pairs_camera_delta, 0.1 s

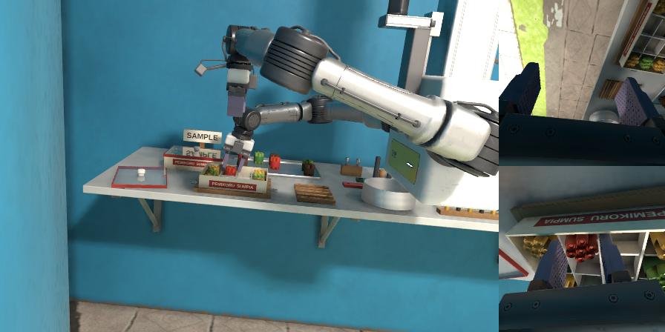R -58 -2 1407, -29 92 25, 96 29 2, 42. L -33 -148 1067, -8 97 24, 4 -24 97, 94. Base. Camera 407, 8 -97 -24

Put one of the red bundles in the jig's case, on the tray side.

R: position x=+0 y=+0 z=+0 grip=+9 | base forward=+0 left=+0 turn_left=+0.0
